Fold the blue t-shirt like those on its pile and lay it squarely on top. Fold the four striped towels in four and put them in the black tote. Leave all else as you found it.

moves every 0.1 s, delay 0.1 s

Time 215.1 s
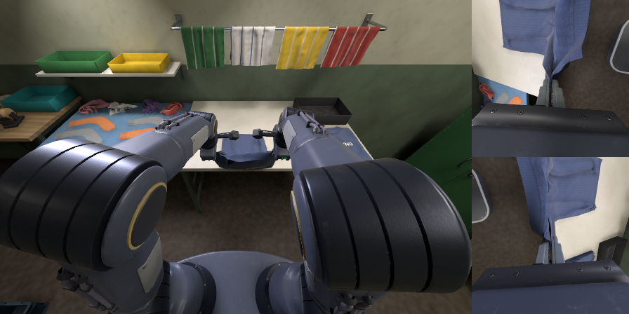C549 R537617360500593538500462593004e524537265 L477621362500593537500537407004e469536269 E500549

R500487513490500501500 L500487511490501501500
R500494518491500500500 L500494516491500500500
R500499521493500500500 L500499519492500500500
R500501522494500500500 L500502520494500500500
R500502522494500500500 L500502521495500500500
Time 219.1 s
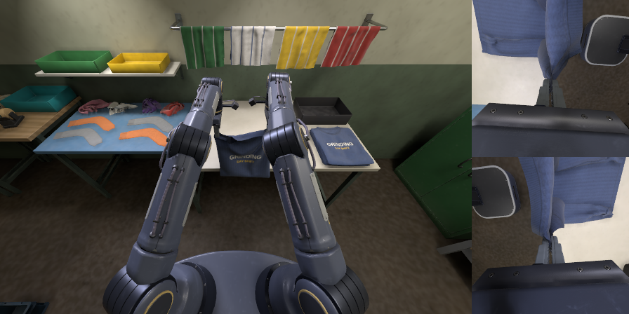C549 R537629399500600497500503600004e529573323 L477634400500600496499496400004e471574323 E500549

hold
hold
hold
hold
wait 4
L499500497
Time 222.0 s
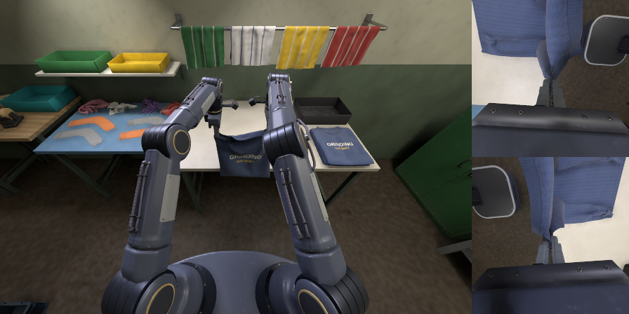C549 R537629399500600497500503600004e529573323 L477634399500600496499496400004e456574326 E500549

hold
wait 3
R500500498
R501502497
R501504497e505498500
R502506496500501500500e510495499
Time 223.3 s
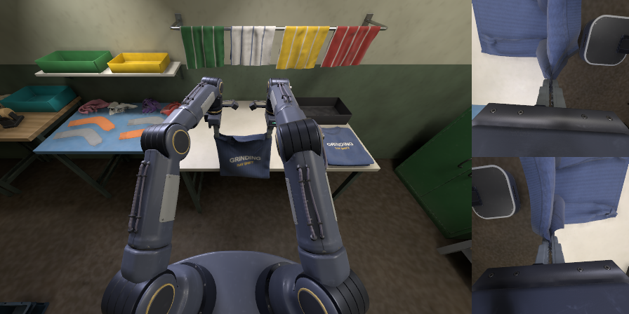C549 R538634398500600497501503600004e538568321 L477633399500600496499496400004e456573326 E500549

R499498498e520500503
R498496499500499500500e519503504
R498494500e517505505
R499493501e516507506
R500492502e513509506
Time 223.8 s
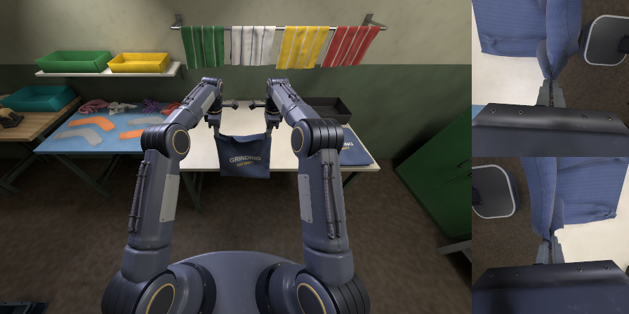C549 R537632399500600497500503600004e548568322 L477633399500600496499496400004e456573326 E500549

R500492501e509509506
R499493500e506508506
R500495500e503507505
Re501505504
hold
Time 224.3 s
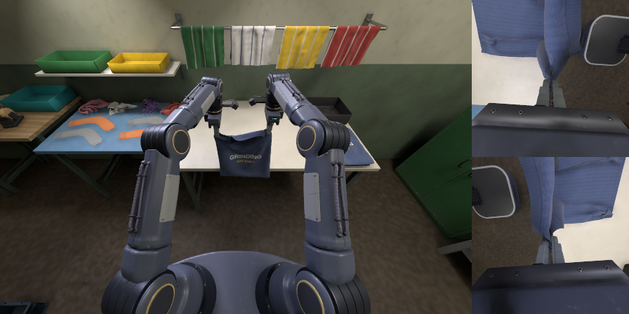C549 R537629400500600497500503600004e551570324 L477633399500600496499496400004e456573326 E500549

hold
hold
hold
R499499498
R499499497 L500499497 B501500500
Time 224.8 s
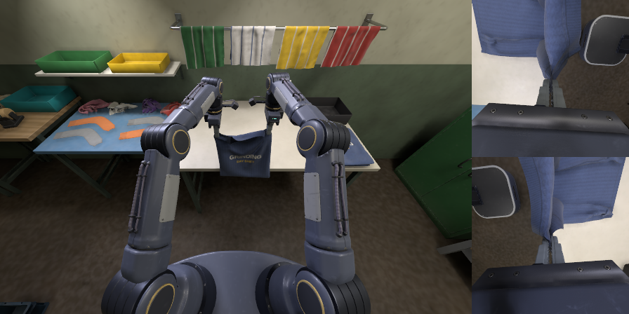C549 R537629400500600497500503600004e551570324 L477633399500600496499496400004e456573326 E500549

R500499496 L500499496 B502500500
R500499496 L500499496 B503500500
R500499495 L499500495 B504500500
R499499494 L499500494 B505499500
R499499494 L499499493 B505499500
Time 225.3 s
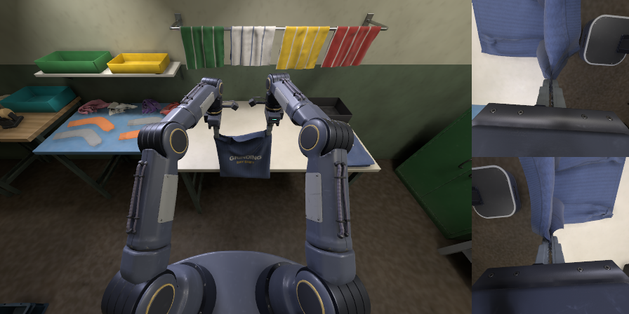C549 R537629398500600497500503600004e552567322 L477634398500600496499496400004e455571324 E500549

R500499493 L500499493 B505500500
R499498491 L499499492 B506500500
R498498491 L498499491 B507499500
R499499491 L499499491 B508499500
R500499490 L500499490 B509499500
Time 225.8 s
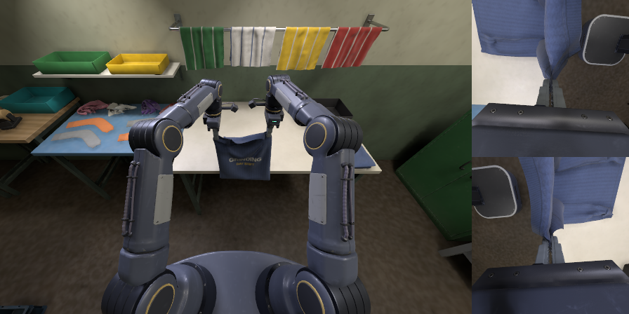C549 R537629394500600497500503600004e553563319 L476634394500600496499496400004e453567321 E500549

R499500490 L499499489 B510499500
R499499489 L499499489 B510499500
R499499488 L499499488 B510499500
R499499487 L499499487 B511499500
R499499487 L498499487 B512499500
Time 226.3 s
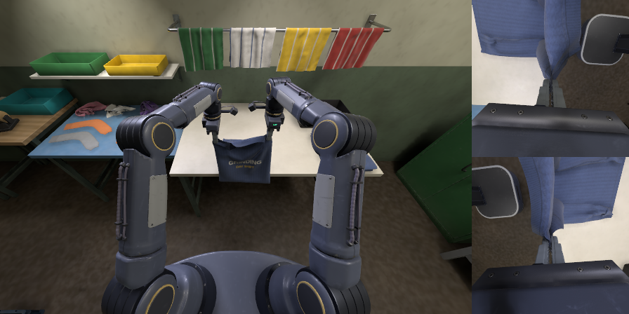C549 R536629389500600497500503600004e555559315 L476633388500600496499496400004e450561317 E500549

R499499487 L498499487 B512499500
R498499486 L499499486 B513499500
R498498485 L499499485 B513499500
R498499485 L498499485 B514499500
R499499485 L498499485 B514499500
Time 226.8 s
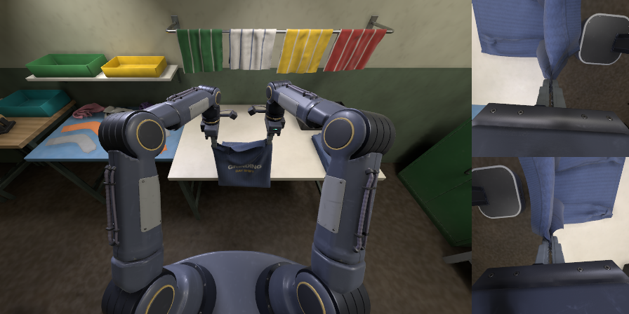C549 R535629382500600497500503600004e557554309 L475633381500600496499496400004e448556312 E500549

R499499484 L498499484 B515499500
R499500484 L498500484 B515499500
R498499483 L499499483 B515498500
R498499482 L499499482 B516498500
R499499483 L499499483 B516499500
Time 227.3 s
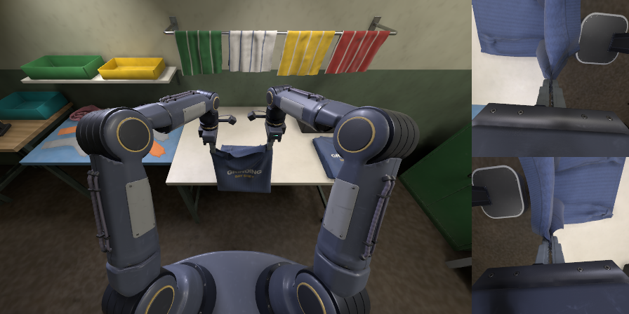C549 R535629373500600497500503600004e559549303 L475633373500600496499496400004e445551306 E500549

R498499484 L498499483 B516499500
R498499482 L497499482500499500500 B517498500
R499499482 L498499483 B517498500
R499499481 L499499481 B517499500
R498499482 L498500482 B517499500
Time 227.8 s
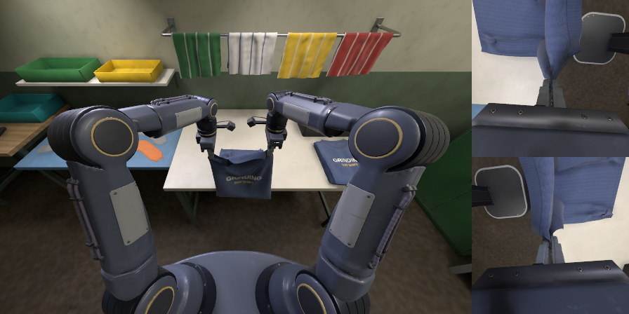C549 R534629364500600497500503600004e561545297 L474634364500600496500496400004e442546300 E500549

R497498482 L498499481 B517498500
R498499482 L499499482 B517498500
R499499481 L499499482 B518499500
R498499481 L498499481 B518499500
R498500483 L498500482 B517498500
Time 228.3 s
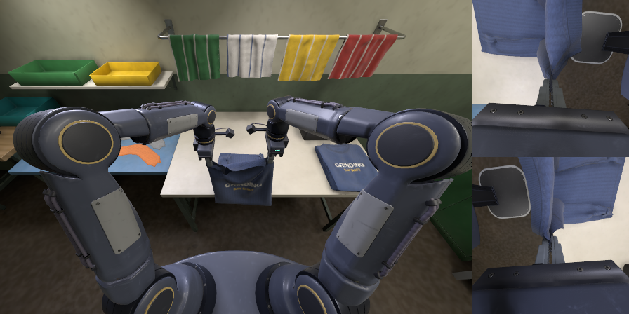C549 R533629355500600497500503600004e563541290 L473634355500600496500496400004e439543293 E500549

R498499481 L499499481 B517498500
R499499481 L499499481 B517499500
R498499482 L498499482 B517499500
R498499482 L498499482 B517498500
R499499482 L498499482 B517498500
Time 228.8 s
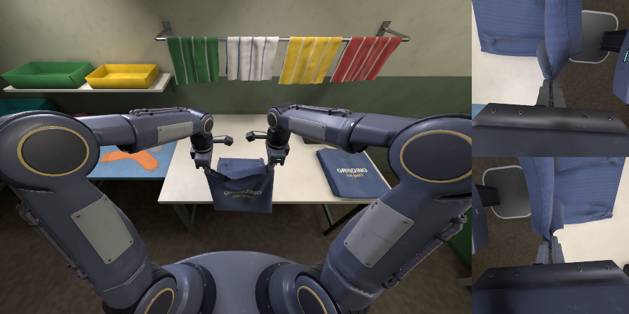C549 R532629346500600497501503600004e566539283 L472633345500600496500496400004e436540287 E500549

R499500483 L499499483 B516499500
R498499483 L498499483 B516499500
R498499483 L498499483 B516498500
R499499484 L499500484 B516498500
R499499484 L499500484 B516499500
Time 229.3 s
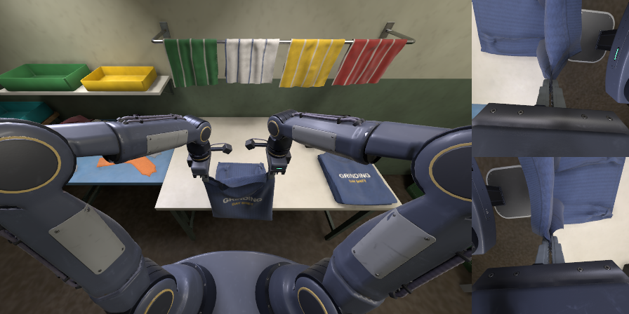C549 R531629337500600497500503600004e568537277 L471633337500600496500496400004e433538280 E500549

R499499484 L498500484 B515499500
R498500484 L498499484 B515499500
R499499484 L499499484 B514499500
R499499485 L499499485 B514499500
R499499486 L499499486 B513499500
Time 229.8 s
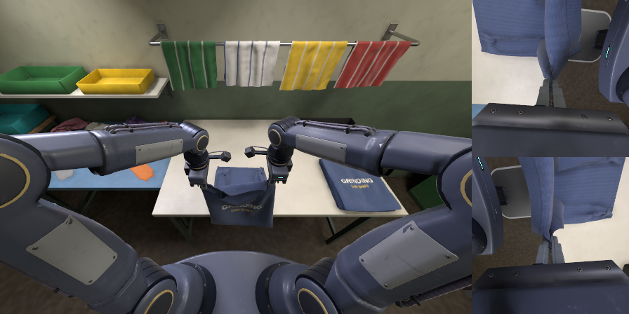C549 R531629329500600497500503600004e570536272 L470634329500600496500496400004e431537275 E500549

R498499486 L499499486 B513499500
R499500488 L499500487 B512499500
R499500488 L499499487 B512499500
R499499488 L499499488 B511499500
R499499489 L499499489 B510499500
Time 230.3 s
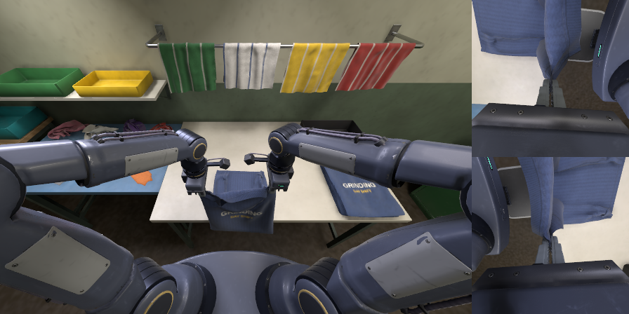C549 R530629323500600497500503600004e572536267 L470633322500600496500496400004e428536270 E500549

R499499489 L499500489 B509499500
R499499490 L499500490 B509499500
R499500490 L499499491 B509499500
R499500492 L499499492 B508499500
R499499492 L499500492 B507499500
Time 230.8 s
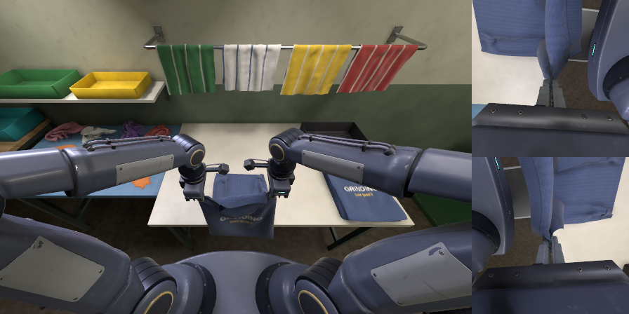C549 R529629318499600497501503600004e573536264 L469633317500600496500496400004e426536266 E500549

R500499491 L500499492 B506499500
R500499493 L500499493 B505500500
R499499495 L500499494 B505500500
R499499495 L499500495 B504500500
R500500496 L499500496 B504499500
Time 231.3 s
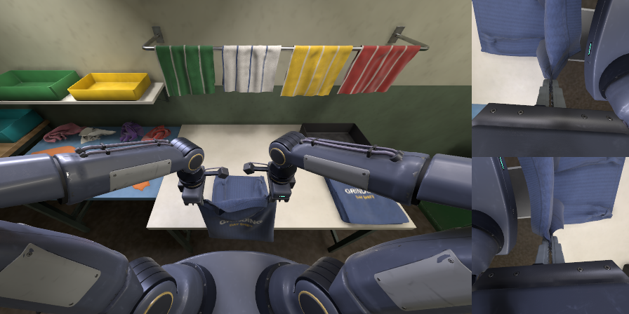C549 R529629315500600497500503600004e574536262 L469633314500600496500496400004e425536264 E500549

R500500496 L500499496
R500500497 L500499497 B502500500
R500499497
hold
hold
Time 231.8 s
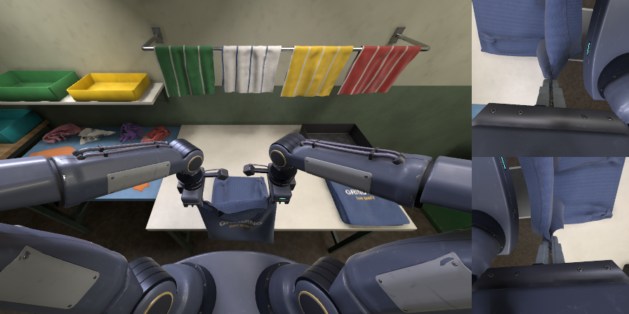C549 R529629314500600497500503600004e575536262 L469633314500600496500496400004e425536264 E500549

hold
hold
hold
hold
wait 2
R500503503499500500500 L500503503499500500500
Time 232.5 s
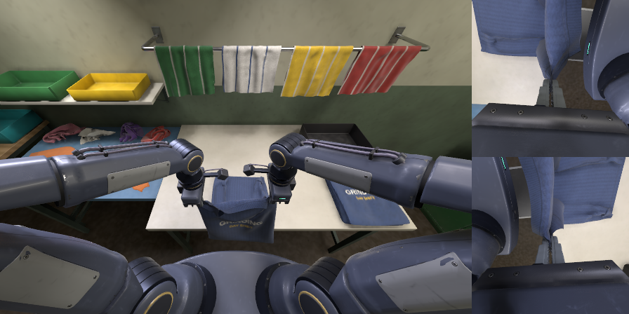C549 R529629314499600497500503600004e574536262 L469633314500600496500496400004e425536264 E500549

R501507507497500500500 L500507507497500500500
R502511512496500500500 L501511512496500500500
R502513515495500500500 L501513515495500500500
R501514517495500500500 L501515516495500500500
R501514516495500500500 L501515516495500500500
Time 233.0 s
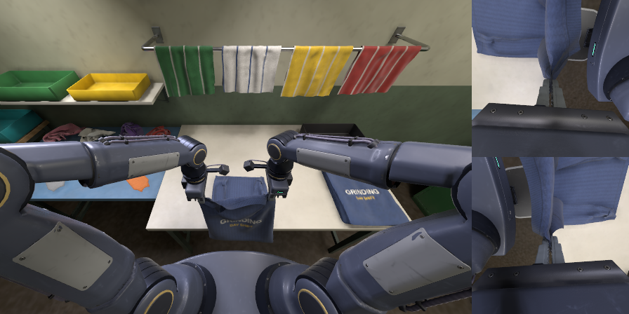C549 R530635321499599489500511599004e570537273 L469640321500599488500488401004e430537276 E500549

R502514515495500500500 L501514516495500500500
R502514515495500500500 L501514515495500500500
R501515515494500500500 L501514514495500500500
R501515516494500500500 L501515515495500500500
R502515516495500500500 L502516515494500500500
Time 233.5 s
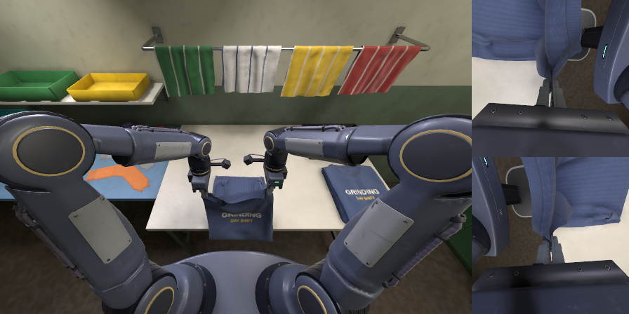C549 R531643330500598478500522598004e564541288 L470648329500598478500478402004e436542291 E500549

R502515515495500500500 L502515514494500500500
R501515514494500500500 L501514513495500500500
R501516514494500500500 L501515513495500500500
R501516514495500500500 L501516514495500500500
R502516514495500500500 L501516514494500500500
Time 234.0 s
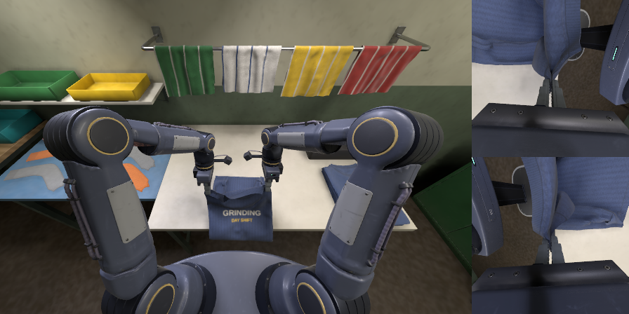C549 R531652339500595467500533595004e561549303 L471657337500595468499468405004e440550305 E500549

R502515514495500500500 L501515513494500500500
R501515514494500500500 L501514513495500500500
R501515514494500500500 L501514513495500500500
R501516515494500500500 L501515514494500500500
R501515515495500500500 L501516514494500500500
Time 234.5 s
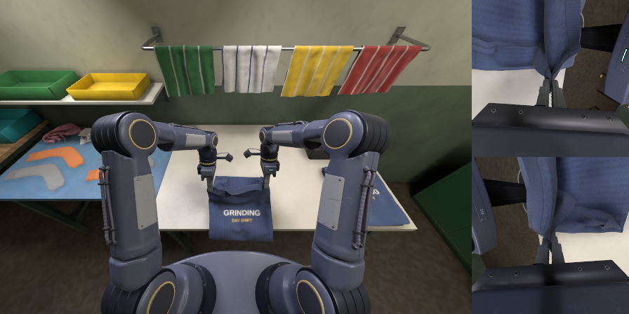C549 R532661347500590457500543590004e558560315 L471665345500590457499457410004e444561317 E500549

R501515514495500500500 L500516513495500500500
R501516514495500500500 L501515513495500500500
R501516514495500500500 L501515513495500500500
R501515515495500500500 L501516514495500500500
R501515515495500500500 L501515514495500500500
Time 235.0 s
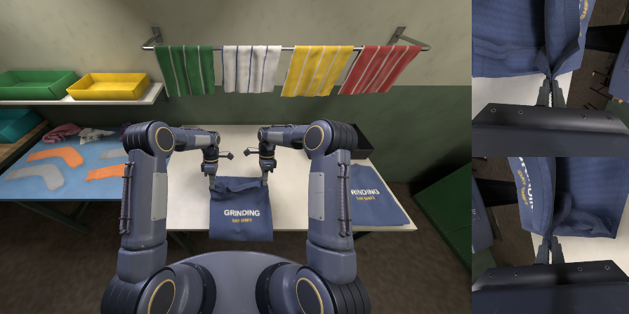C549 R533670355499586448500552586004e555573326 L472674353500586448499448414004e447575327 E500549

R501515514495500500500 L501514514495500500500
R501515514495500500500 L500514514495500500500
R501515516495500500500 L500513514495500500500
R501514517495500500500 L501512515495500500500
R501514516495500500500 L501511515495500500500
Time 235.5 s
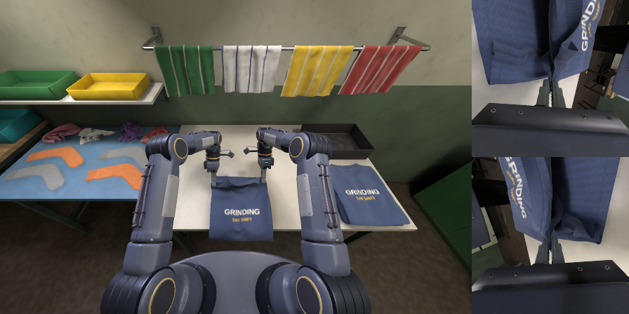C549 R533678364499580440500560580004e551591334 L472682362500580440499440420004e451592334 E500549

R500513516495500500500 L501511515495500501500
R500512514496500500500 L500509513496500501500
R501510511497500500500 L500507510496500500500
R501507508497500500500 L500504507
R500504505 L500503504498500500500
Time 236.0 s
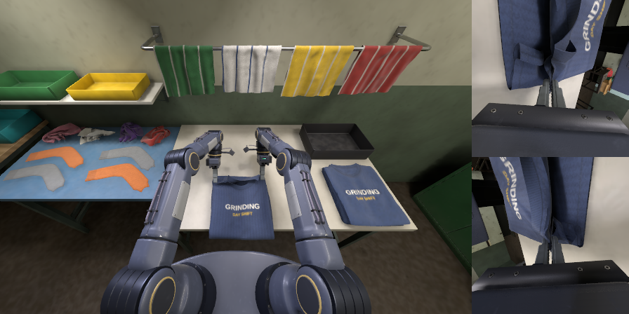C549 R534684372499575434500566575004e546613338 L473686369500575434500434425004e455610337 E500549

R500502501
L500500499
hold
hold
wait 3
R500499497
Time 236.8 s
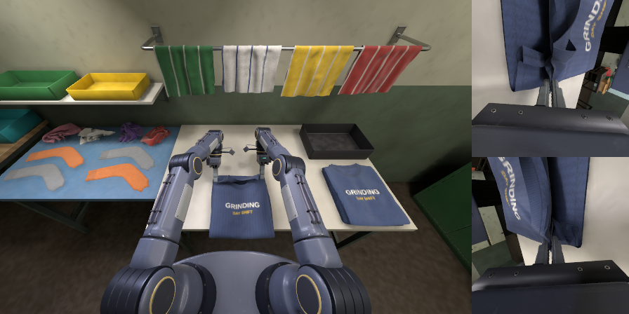C549 R534685373499575434500566575004e545617338 L473687369500574433500433426004e457614337 E500549

hold
hold
hold
R500498497500500500510 L500499498501500500510
R500498497501499499527 L500499498501500500527
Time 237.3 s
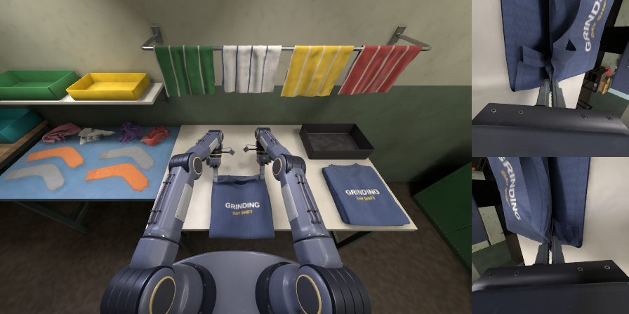C549 R534685373499575433500567575004e545616338 L473687369500575433500433425004e456613337 E500549

R500497498 L499497498502500500500
R500495499503500500525 L499496499503500500529
R501494503507500500500 L500494504507500500500
R501493509510500500500 L500493509510500500503
R501491516512500500500 L498491516513500500500
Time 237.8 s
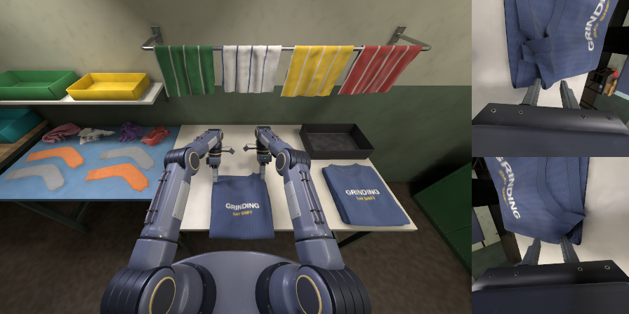C549 R534683375500580441500559580036e547607337 L472685372500581441500441419038e455605337 E500549

R502489521514500500506 L497489521514500500504
R504488517515500500500 L497487517514501500500
R505486511515500500508 L496486511515501499508
R506483505515500500500 L494483505515500499500
R508482502515500500507 L491480503515499500507
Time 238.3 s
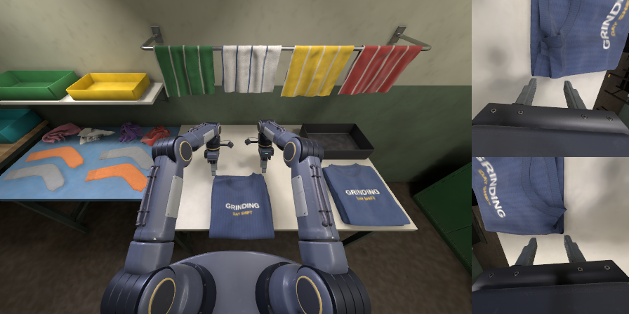C549 R536676383500593464500536593050e551589333 L470678380500594465499465406050e451588332 E500549

R511479499515500500500 L489477500515500500500
R513477497514500500507 L487476498514500500507
R514477494513500500500 L486475496513500500500
R515477493512500500504 L485475494512500500504
R513479492510500500500 L487477493510500500500
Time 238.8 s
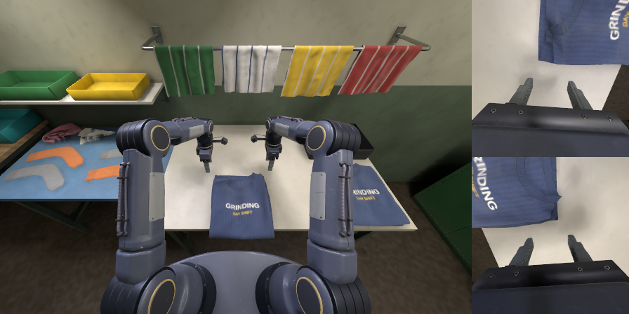C549 R543665381500599489500511599068e559567321 L463666379500599490499490401068e443566321 E500549

R511483492508500500500 L489481493508500500500
R508488493506500500500 L492486494506500500500
R506491494504500500500 L494490495504500500500
R503495496 L497494497502500500500
hold
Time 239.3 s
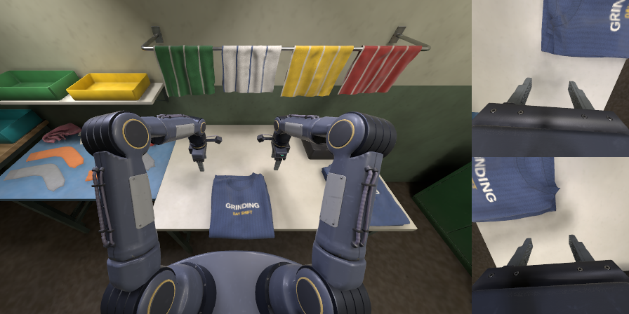C549 R547659379500600499500501600068e563559314 L459659377500600500499500400068e439558313 E500549

hold
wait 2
R500499499
R500499500
hold
hold
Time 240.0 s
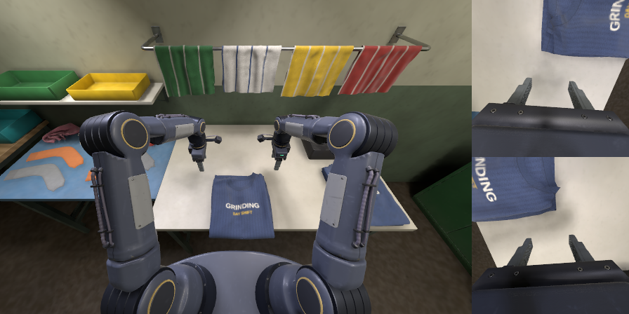C549 R547659379500600499500501600068e562559314 L459659377500600500499500400068e439558313 E500549

hold
B497500500
B489499500
B478498500
B466498500
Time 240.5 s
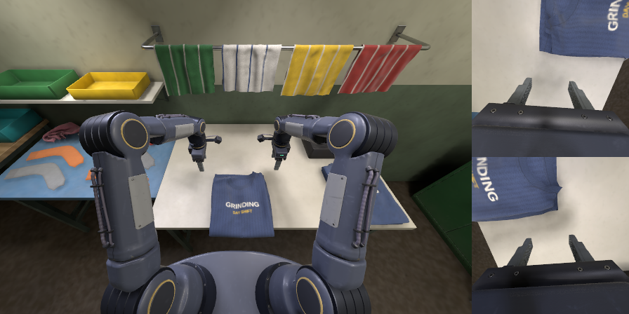C549 R547659378500600499500501600068e563559312 L459659376500600500499500400068e439557312 E500549

B456497500
B447496500
B440496500
B437496500
B436495500
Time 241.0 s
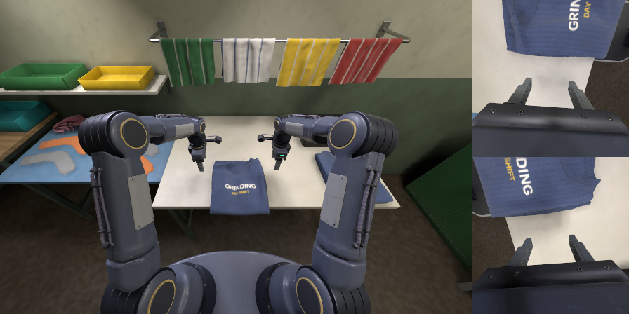C549 R547659379500600499500501600068e563559314 L459659376500600500499500400068e439557313 E500549

B437495500
B440496500
B446496500
B453497500
B461498500
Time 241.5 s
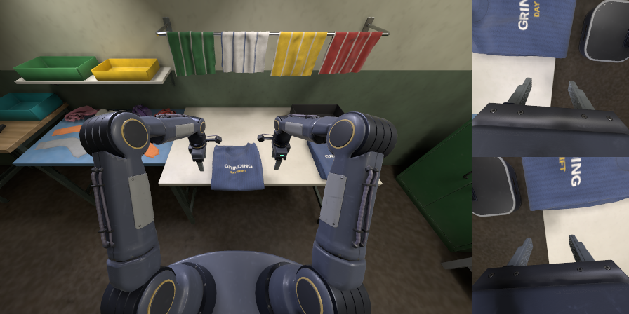C549 R547659379500600499500501600068e562559315 L459659377500600500499500400068e439558314 E500549

B473498500
B486499500
hold
hold
hold
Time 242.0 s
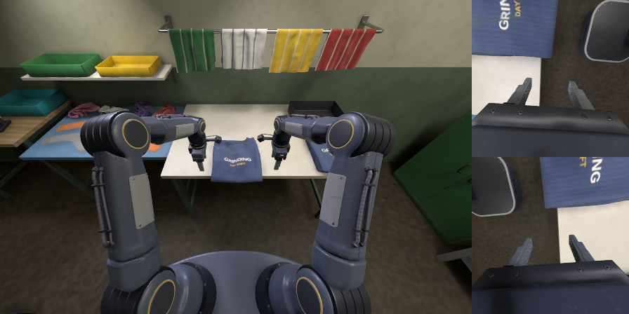C549 R547659379500600499500501600068e562559314 L459659377500600500499500400068e439558314 E500549

hold
hold
hold
hold
R500504494504500500503 L497504495504500500503
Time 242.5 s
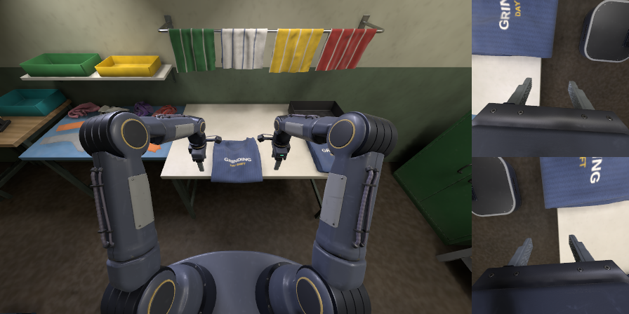C549 R547659379500600499500501600068e563559314 L459659377500600500499500400068e439558313 E500549

R501509488509500500507 L494509490509500500507
R501513482513500500500 L491513487513500500500
R501516481516500500509 L490516486515500500510
R501519481517500500500 L490518486517500500500
R501517484516500500500 L493517487516500500500
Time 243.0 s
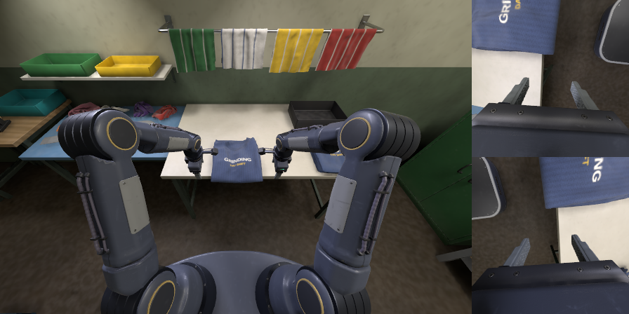C549 R548667371500597523500477597078e562552306 L455667371500597524499524403078e438552307 E500549

R500509490510500500500 L497510492510500500500e519495496
Le520497499
Le518498500
Le516499500
Le516500500
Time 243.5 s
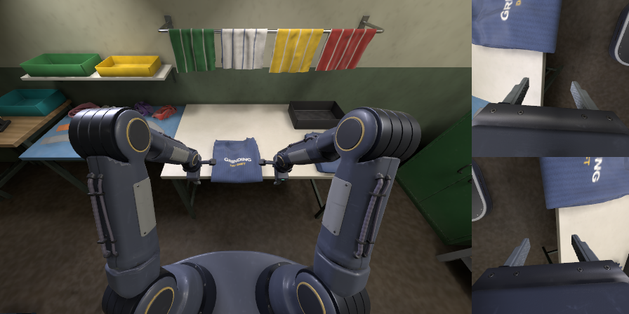C549 R548670368500595532500468595078e559550305 L454670369500595532499532405078e448550305 E500549

Le516500500
Le515501500
Le515501500
R500502498503500500500 L500502498502500500500e512501500
R500510494509500500500 L500509494509500500500e502502503
